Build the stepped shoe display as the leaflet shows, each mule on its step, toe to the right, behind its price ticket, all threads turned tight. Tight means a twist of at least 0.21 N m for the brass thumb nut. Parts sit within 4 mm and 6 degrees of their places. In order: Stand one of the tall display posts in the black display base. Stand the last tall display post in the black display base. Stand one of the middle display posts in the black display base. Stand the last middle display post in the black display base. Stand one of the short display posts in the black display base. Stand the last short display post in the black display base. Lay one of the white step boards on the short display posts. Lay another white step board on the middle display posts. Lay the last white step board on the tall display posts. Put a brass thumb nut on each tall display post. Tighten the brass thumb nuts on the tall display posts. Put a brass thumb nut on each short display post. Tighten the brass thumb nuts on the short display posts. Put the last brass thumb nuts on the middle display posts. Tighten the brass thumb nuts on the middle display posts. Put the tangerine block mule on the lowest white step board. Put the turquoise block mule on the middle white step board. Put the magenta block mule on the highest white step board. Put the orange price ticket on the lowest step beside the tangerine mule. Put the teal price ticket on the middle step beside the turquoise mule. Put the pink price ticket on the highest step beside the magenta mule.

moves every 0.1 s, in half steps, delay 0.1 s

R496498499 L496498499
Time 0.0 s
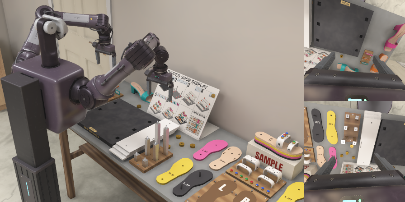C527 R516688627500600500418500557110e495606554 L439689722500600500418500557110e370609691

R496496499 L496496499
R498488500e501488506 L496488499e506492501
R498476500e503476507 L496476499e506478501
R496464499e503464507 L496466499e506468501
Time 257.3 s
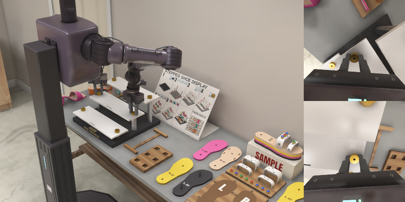C527 R482735667501600500578499438025e527635619 L425736724501600500600499494025e368638761

R498500498500610502500 L498500498502610500500
R496500497500610502500 L498498498500610500500
R496500497500610500500e497516493 L498498498500610500500
R496500497500610500500 L498498498502612500500
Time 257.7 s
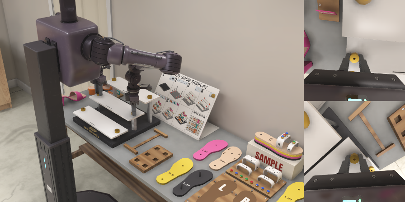C527 R482735667500600500506500400025e526640616 L426736724500600500563499422025e370635762

R498500498500610500500e500498500 L498498498502612500500e517484505
R498500498500610500500e501494504 L498500500500610500500
R498500500500610500500 L498500500500610500500
R498500500500610500500e500504498 L498500500502610500500
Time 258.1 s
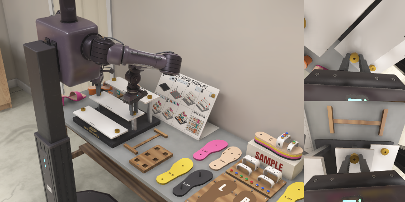C527 R482736667500600500430500429025e526641615 L425736724500600499483499401025e372632762

R498500500502610500500e502492502 L498498500502610500500
R498500500502610500500 L498498500500610500500
R498500500500610500500 L498500500500610500500
R498500500500610500500e497516491 L498500500502610500500e520482503
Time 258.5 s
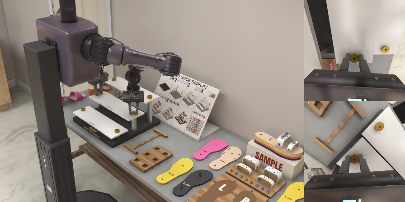C527 R482736667500600500400500505025e526641615 L425736724500600499415499447025e374629763

R498500498502610500500 L498500498502610500500
R498500498502586500500 L498500500500584500500
R498500500500542500500 L498498500500540500500
hold
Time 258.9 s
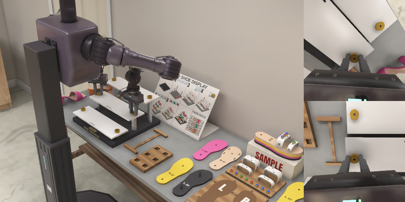C527 R482736667500600500426500567025e525645613 L425736724499600500401499512025e377626763

hold
hold
R498500498502500500510 L500500498500500500510
hold
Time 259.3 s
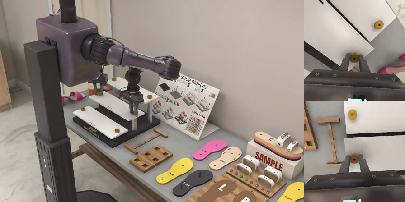C527 R481736667500600500427500568025e525645613 L425736724500600500401500513025e377626763

hold
hold
hold
hold
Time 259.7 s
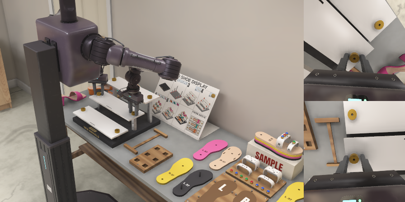C527 R481736667500600500427500568035e525645612 L426736724499600500401499513035e377626763

R498498498500474500500e503490507 L498498498500476498500
R498498498500430500500 L498498498500432500500
R498498500500400500500 L498498498500400500500
R500498500500392500500 L498498500500390500500e492510499
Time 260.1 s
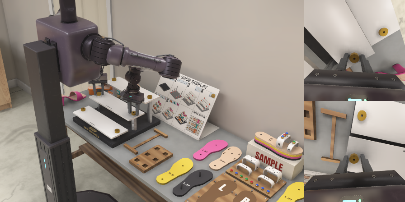C527 R481736667500600500408500539035e526644613 L425736724500600499402499480035e376627763

R500500498500390500500 L498500500500390500500
R498500498500390500500e504480513 L500500498500390500500
R498498498500390500500 L498500498500390500500
R500498498500390500500 L498498500500390500500
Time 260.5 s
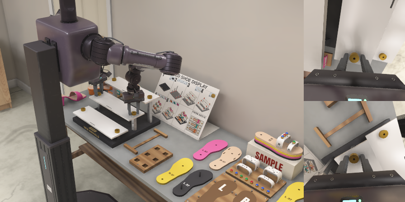C527 R481736667499600500409499458035e526640615 L426736724500600499450499414035e373630762

R498500498500390500500e501480514 L498498498500390500500
R498500498500390500500 L498498498500390500500
R500498498500390500500 L498500498500390500500
R500498500500390500500 L500500498500390500500e498508500
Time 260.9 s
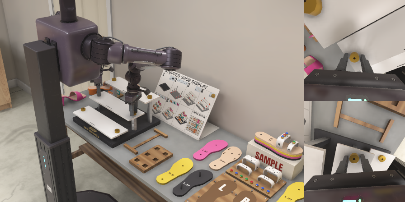C527 R481736667500600499470499405035e527636618 L425736724500600499531499405035e371633762

R498498498502390500500e499476516 L500498498500390500500
R498500498502390500500 L500498498500390500500
R500500498500390500500 L498498498500390500500
R498498498500390500500 L498500498500390500500
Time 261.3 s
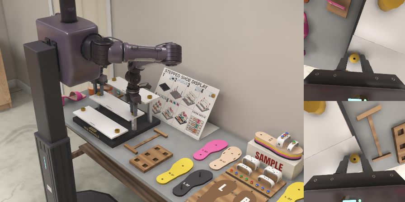C527 R482736667500600500551500414035e527631621 L425736724501600500591499459035e369636761

R498498498500390500500e499476516 L498500498500390500500e502506498
R498498498500390500500 L498498500500390502500
R500498500502390500500 L500498498500390502500
R500500498502390500500e497472516 L498500498500390500500
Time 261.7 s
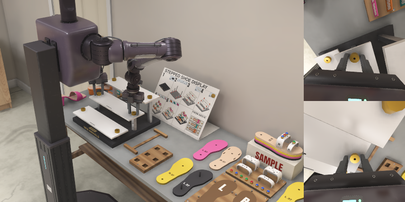C527 R481736667500600500598500480035e527627624 L425736724500600500591500540035e368638761

R498500498500390500500e498486512 L498498498500390500500
R498498500500390500500e499496504 L498498498500390500500
R498498498500390500500e503506494 L500500498500390500500
R500500498500390500500 L500500498500390500500
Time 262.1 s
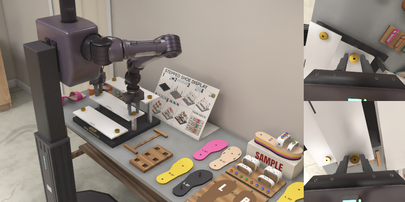C527 R481736667500600500580500560035e526623626 L425736724500600500531500595035e367640760

R499500496500390500500e500500500 L498498498500390500500
R498498498500390500500e503504496 L498498498500390500500
R498498498500416500500 L500498498500416500500
R500500498500460500500 L498500498500460500500
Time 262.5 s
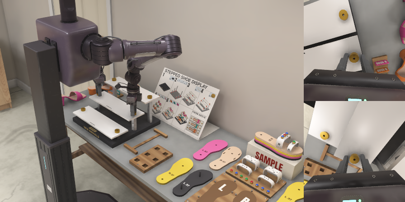C527 R481735667500600500512500599035e526624626 L425736724500600500452500588035e366642760

R500500498500490500500 L498500498500490500500
hold
R498498498500500500479 L500498498500500500479
hold
hold
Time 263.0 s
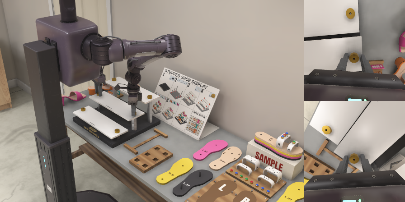C527 R482736667500600500502500600035e526623626 L425736724500600500444500583035e366643759

hold
hold
hold
R500500498500526500500 L498498498500526500500
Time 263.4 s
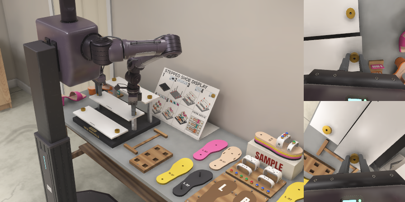C527 R481736667500600500501500600025e526623626 L425736724500600500444500583025e366643759

R500500498500570500500 L498498498500570500500
R500500498500600500500 L498498498500600500500e509490504
R498500498500608500500 L498498498502608500500
R498500498500610498500 L498498498502610500500
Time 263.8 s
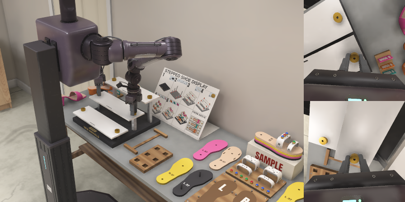C527 R482736667500600500545500589025e527626624 L425736724500600500486500599025e366642760

R498500498500610500500 L498498498500610500500e509488504
R498500498500610500500 L498498498500610500500
R498500498500610500500e499516492 L498498498502610500500
R498500498500610500500 L498498498502610500500
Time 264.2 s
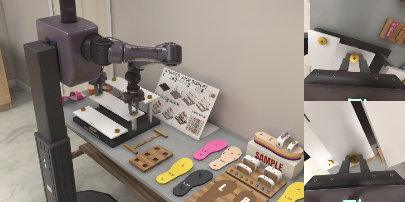C527 R482736667500600500597500526025e527632620 L425736724500600500564500577025e367639761

R498500498500610500500 L498498498500610500500
R498500498500610500500 L498498500500610500500
R498500498500610500500 L498498498500610500500e514486502
R498500498500610500500 L498498498502610500500
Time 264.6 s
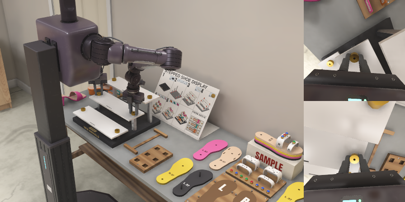C527 R482736667501600500584500446025e527636618 L425736724500600500600500504025e368638761

R496500497500610500500e499514494 L498498498502610500500
R496500497500610500500 L498498500500610500500
R496500497500610502500 L498498500500610500500
R498500498500610502500e497514491 L498498498500610500500e514486502
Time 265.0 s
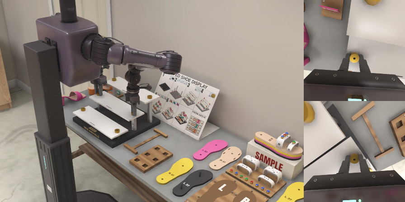C527 R482736667501600500516500401025e526640616 L425736724500600500570500428025e370635762

R498500498500610500500e502496502 L498498498502610500500
R498500498500610500500 L498498498502610500500
R498500500500610500500e500504498 L498498500500610500500
R498500500500610500500e501494506 L498498500500610500500
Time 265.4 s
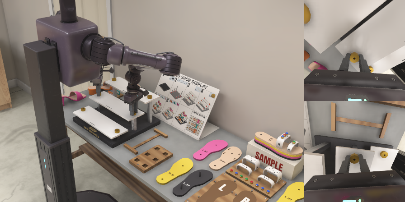C527 R482736667500600500437500422025e526642614 L425736724500600500494500400025e372632762

R498500500500610500500e501494504 L500498498500610500500
R498500500500610500500 L500498498500610500500
R498500498502610500500e499506494 L498498498500610500500
R498500498502610500500e502496498 L498498498500610500500e516482501
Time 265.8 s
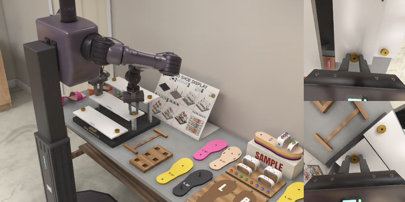C527 R482736667500600499400500494025e526642615 L425736724500600500422499438025e374629762

R498500500502610502500 L498498498500610500500
R498500500500586502500 L498498498500586500500
R498500500500540500500 L498498498500540500500
L498498498500510500500
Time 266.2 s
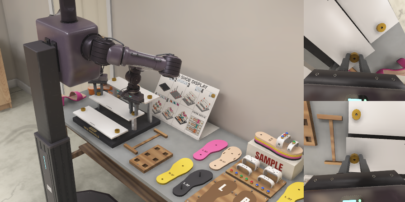C527 R482736667500600500424500565025e526643614 L425736724500600500400500509025e377626763

hold
hold
R498500498502500500510 L498498498500500500510
hold
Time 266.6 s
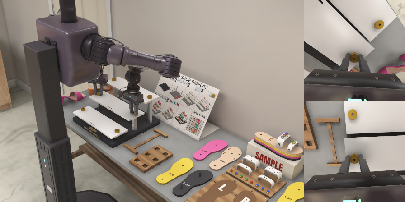C527 R482736667500600500427500568025e526643614 L425736724500600500401500514025e377626763

hold
hold
hold
hold
R498498498500476500500e503488507 L500500500500480500500
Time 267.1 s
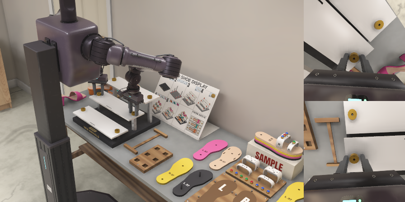C527 R481736667500600500427500568035e526643613 L425736724500600500401500514035e377626763

R498498498500434500500 L500500500500444500500
R500500500500406500500 L498500498500420500500
R498500500500398500500 L498498498500412500500
R498498498500398500500e503480515 L498498498500410500500e492508497
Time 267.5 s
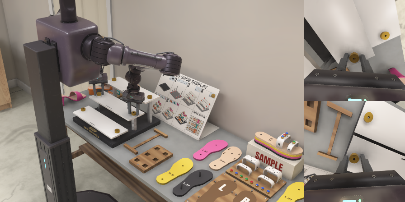C527 R482736667500600500403500523035e526641615 L425736724500600500405499470035e376628763

R498498498500398500500 L498500500500412500500
R500500498500396500500 L498500498500412500500
R498500498500396500500 L500498498500412500500
R498498498500398500500e501480514 L498498498500412500500
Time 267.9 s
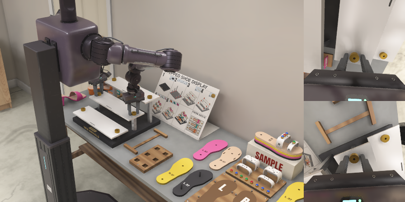C527 R482736667500600500415499447035e527637617 L425736724500600499445499417035e373630762

R498498498500398500500 L500498500502410500500
R500498498500396500500 L498500498502412500500e500508500
R500500498500396500500 L498500498500412500500
R500500498500396500500e499478518 L500498498500412500500
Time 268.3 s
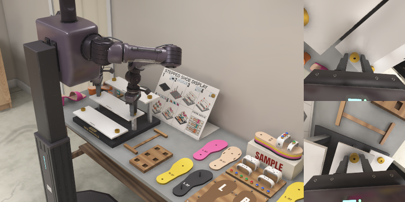C527 R482736667500600499477499403035e527633620 L425736724500600500509500400035e372633762

R498498498502396500500 L500498498500412500500
R498498498502398500500 L498500498500412500500
R498498498500398500500e497478518 L498500498500412500500e500506498
R498498498500396500500 L500498498500410500500
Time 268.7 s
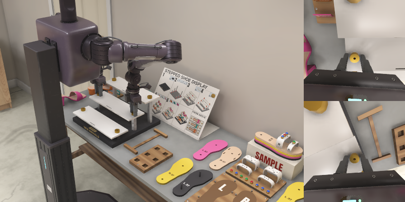C527 R481736667500600500553500415035e527629622 L425736724500600499569500428035e370635762

R500500500500396500500 L498498498500412500500
R500500498500398500500 L498500498500412500500
R498498498500398500500e501494504 L500498498500412500500
R498498498502396500500 L498498500502412500500
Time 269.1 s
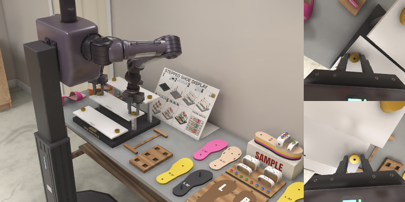C527 R482736667500600499597499477035e526624626 L425736724500600499599500487035e369637761

R498500498502396500500e500500498 L498498498502412500500e502506498
R498500498500396500500e500500502 L500498498500410500500
R500500498500398500500e500500500 L500500498500410500500
R500498498500398500500e501502496 L498500498500412500500
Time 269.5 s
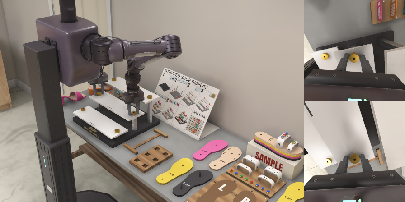C527 R481736667500600500585500553035e526624626 L426736724500600500585500552035e368639761

R498498498500396500500 L498498498500412500500
R498500498500396500500e498506498 L498498498500412500500
R498500498500396500500 L498500498500412500500
R500498498500420500500 L498498498500432500500
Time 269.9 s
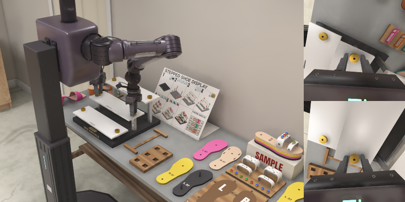C527 R481736667500600500522500598035e526624626 L425736724500600500535500594035e367641760

R500498498500462500500 L500498498500468500500
L500500498500492500500
hold
R498498500500500500479 L498498498500500500479
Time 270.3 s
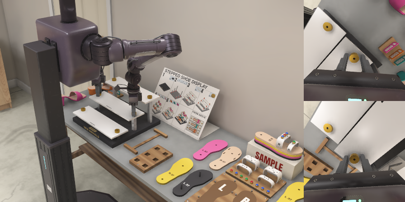C527 R482736667500600500495500600035e526623626 L425736724500600500512500599035e367642760

L498498498
hold
hold
hold
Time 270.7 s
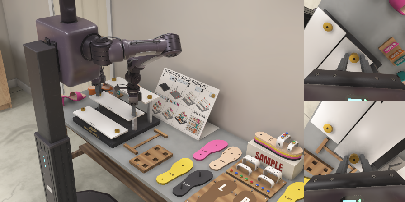C527 R481736667500600500495500600027e526623627 L425736724500600500512500599026e366642760

hold
R500500498500526500500 L500498498500524500500e506492503
R500500498500570500500 L500498498500566500500
R500500498500600500500 L500500498500594498500
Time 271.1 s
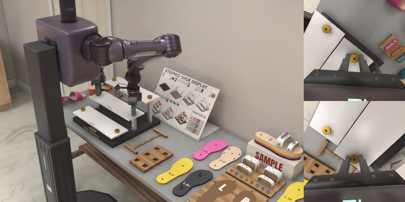C527 R481736667500600500510500599025e526623626 L425736724499600500526500597025e367641760

R499500496500610500500 L498498498500602498500
R499500496500610498500 L498498498500604500500e508488503
R499500496500610500500 L500498498500604500500
R498500498500610500500 L498498498500602500500
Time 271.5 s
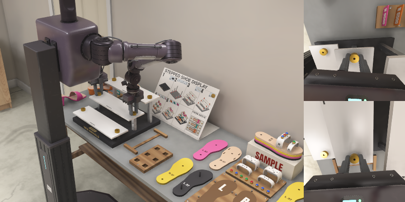C527 R481736667501600500580499560025e527629623 L425736724500600500586500551025e367639761

R498500498500610500500 L499498496500604500500e507488505
R498500498500610502500e500516490 L499498496500604500500
R498500498500610502500 L498498498500604500500
R496500497500610500500 L498498498500602500500
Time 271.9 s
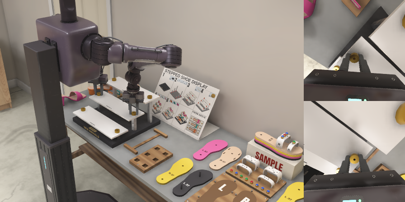C527 R482736667500600500598500481025e527633620 L426736724500600500597500475025e369637761

R496500497500610500500 L498498498500604500500
R498500498500610500500 L498498498500604500500e511486504
R498500498500610502500e497516491 L498498498500604500500
R496500497502610502500 L498498498500604500500
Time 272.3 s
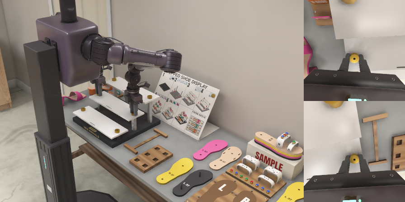C527 R482736667501600500551499414025e527638617 L426736724500600500550500414025e370635762

R496500497502610500500 L498498498500602500500
R496500497500610500500 L498498498500602500500
R498500500500610500500e498506502 L498498498500604500500
R498500500500610500500e503490507 L498498500500604500500
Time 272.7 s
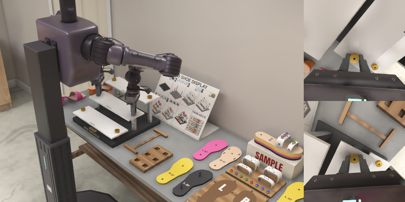C527 R482736667500600500471500404025e526642614 L426737724500600500475500403025e372632762

R498500500500610502500 L498498500500604500500e516480503
R498500500500610500500 L498498500500602500500
R496500499500610500500e499498504 L498498500500604500500
R496500499500610500500 L498498500500604500500
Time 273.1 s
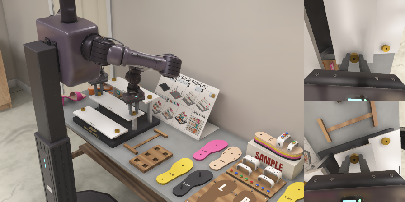C527 R482736667500600500409500458025e526643614 L426737724500600500414499450025e375629763

R496500499500610500500e498506500 L498498500500602500500
R498500500500586500500 L498498500500580498500
R498500500500542500500 L498498500500540500500
hold
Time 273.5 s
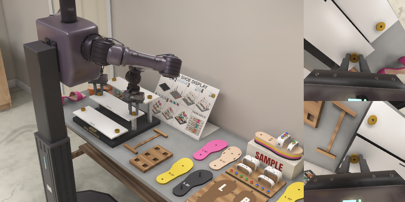C527 R482736667500600500403500524026e526643614 L425737724500600500401500511026e377626763

R498500500 L498498498500504500500
hold
hold
R498500500500504500510 L498498498500504500510
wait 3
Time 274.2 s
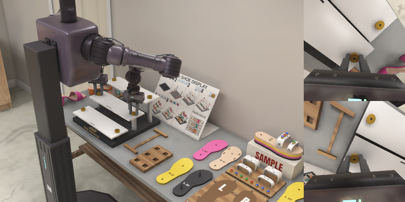C527 R482736667500600500403500525026e526643614 L426737724500600500401500512026e377626763

hold
L498500500
R500484498e503484505 L498484500
R500458498e510454510 L498458498
